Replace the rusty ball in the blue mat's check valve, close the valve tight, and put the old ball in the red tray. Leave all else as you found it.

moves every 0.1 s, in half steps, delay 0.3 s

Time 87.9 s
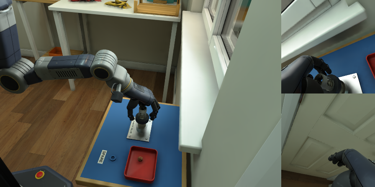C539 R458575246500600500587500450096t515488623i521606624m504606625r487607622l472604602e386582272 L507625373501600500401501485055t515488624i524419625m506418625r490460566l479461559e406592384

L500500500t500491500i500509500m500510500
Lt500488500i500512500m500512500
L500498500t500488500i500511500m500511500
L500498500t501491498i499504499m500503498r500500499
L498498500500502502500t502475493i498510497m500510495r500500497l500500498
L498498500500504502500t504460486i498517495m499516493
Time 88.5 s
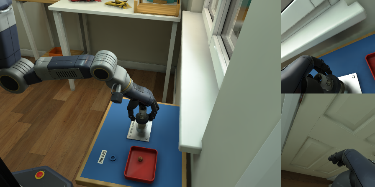C539 R458575246500600500587500450096t515488623i521606624m504606625r487607622l472604602e386582272 L507625372501600500401501485043t515482625i524425626m506425626r490460566l479461559e406592384

L500498500500508500500t504461486i498519495m499518494r500500497l501500497
L500496502500518498500t504459484i498522494m499521493r500500497
L500496502498538498500l501499498
L500498500500556500500r500500497l500500498
L500498500500574500500l500500498
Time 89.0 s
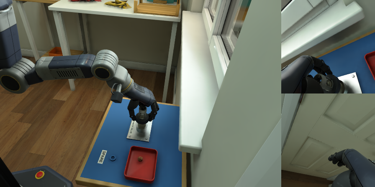C539 R458575246500600500587500450096t515488623i521606624m504606625r487607622l472604602e386582272 L507625372500600501401500488039t515480624i524426625m505426625r490460563l479461557e407592384

L498498500500588500500t503462486i497520495m501518494r500499497l500500498
L500498500500596500500t502464487i497519495m501517494l500499498e559496521
L500498500498602500500t502466489i497518496r500499498l500499498
L498498500498606500500t502467489i498517496m501515495r500499498l500499498
L498498500498606500500t501468490i498516496
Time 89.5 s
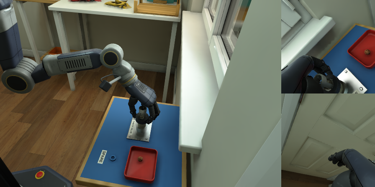C539 R458575246500600500587500450096t515488623i521606624m504606625r487607622l472604602e386582272 L507625372500600501411499545038t516480624i524427625m505427625r490460559l479460554e411592384

L498498500500606500500t501469490r499499499l500499499
L498498498500608500500m500514495r499499499
L498498498500608500500
L498498498500606502500t499467490i498517496m500515495r500499499
L496498501500606502500t497465488i498519495m500516495r500499500
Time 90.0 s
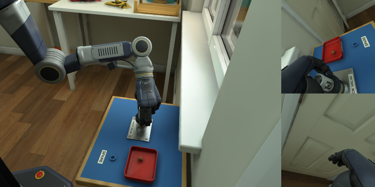C539 R458575246500600500587500450096t515488623i521606624m504606625r487607622l472604602e386582272 L508625373500600500488500599039t516480624i524426625m506427625r490458556l478459551e434586393

L494498501500606500500t495464487i498520495
L494496503500576500500
L498496500500534500500t489465487m501517494
Lt487467488i499518496
Lt487468489i499516496
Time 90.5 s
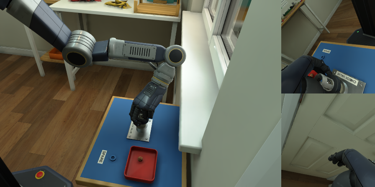C539 R458575246500600500587500450096t515488623i521606624m504606625r487607622l472604602e386582272 L508625372500600500578500563037t524479624i523427625m505427625r490457556l478458551e457572396

Lt493471491i499513497m501516495
Lt494487497i499505499m501507498
L503496493499500496500t500501500i499499500m499500500
L503498493499498496500t500502500i499498500m500499500
L503498495500496498500t499503500i499497500m500498500
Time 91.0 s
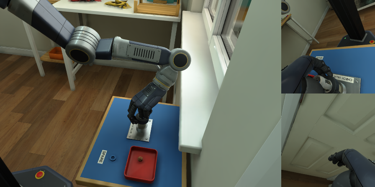C539 R458575246500600500587500450096t515488623i521606624m504606625r487607622l472604602e386582272 L507625373499600500586501551035t523478624i524429625m505426625r490457556l478458551e459570395

L501484496500490498500t498503500i499497500m500497500
L499466496502482498500t496510500i500492500m500491500r500501502l500501501
L498446500502474500500t493516500i500485500m501487500r500500504l501502505e490502522
L498426502500468500500t493513500i500488500m501491500r500501504l500501504e494492544
L494422501500466500500t495506500i500494500r500502506l501502504e492490552
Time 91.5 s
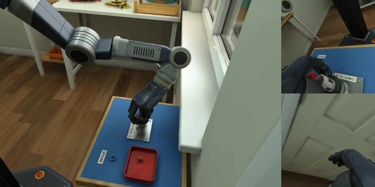C539 R458575246500600500587500450096t515488623i521606624m504606625r487607622l472604602e386582272 L508623372500600499583500556044t524482624i523424625m505423626r490457556l478458551e459570395

L490426500498464500500t497500500r500502505l501502503e488494545
L478436502498464500500i500501500r500500503l501501503e477504539
L462448505500466500500r500500502e462516536
L447458508500466500500r500500502l500500501e449526530
L435466510498464502500l500500501e439530524
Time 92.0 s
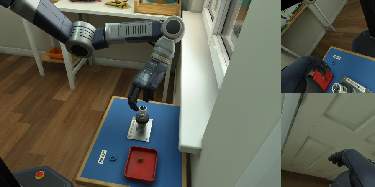C539 R458575246500600500587500450096t515488623i521606624m504606625r487607622l472604602e386582272 L507606373500600500564500576069t516495624i523411625m506412626r490460563l479461556e455570406

L440474507498470502500l500500501e444526517
L454480505500476500500e457520510
L472488503500484500500e474512505
hold
hold
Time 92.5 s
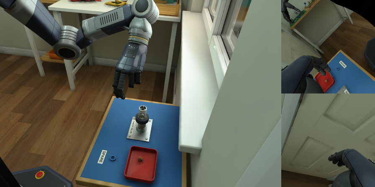C539 R458575246500600500587500450096t515488623i521606624m504606625r487607622l472604602e386582272 L492594375501600500535500594067t515494624i523412625m506412626r490459566l479461559e441576414

hold
hold
hold
hold
hold
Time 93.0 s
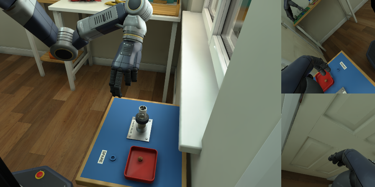C539 R458575246500600500587500450096t515488623i521606624m504606625r487607622l472604602e386582272 L490593375500600500530500595067t515494624i523412625m506412626r490459566l479461559e437578414

hold
hold
hold
hold
hold
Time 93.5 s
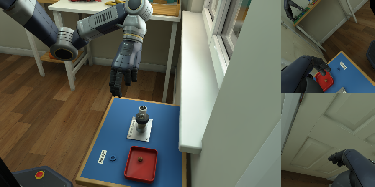C539 R458575246500600500587500450096t515488623i521606624m504606625r487607622l472604602e386582272 L490593375500600500530500595067t515494624i523412625m506412626r490459566l479461559e437578414

hold
hold
hold
hold
hold
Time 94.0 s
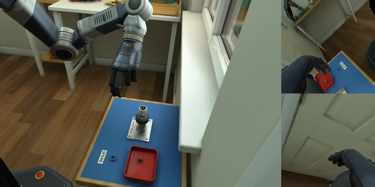C539 R458575246500600500587500450096t515488623i521606624m504606625r487607622l472604602e386582272 L490593375500600500530500595067t515494624i523412625m506412626r490459566l479461559e437578414

done
